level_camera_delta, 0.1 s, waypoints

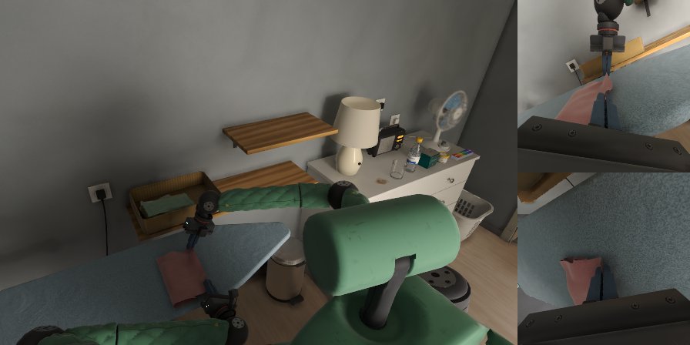R -232 958 964, -38 90 -22, 78 44 45, 2. L -139 958 784, -50 0 86, 68 61 40, 2. Base. Camera 975, 2 53 85, 100 -4 0

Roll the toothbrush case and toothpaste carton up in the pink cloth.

R504500502498500505498 L505501501496500506498 B500500500
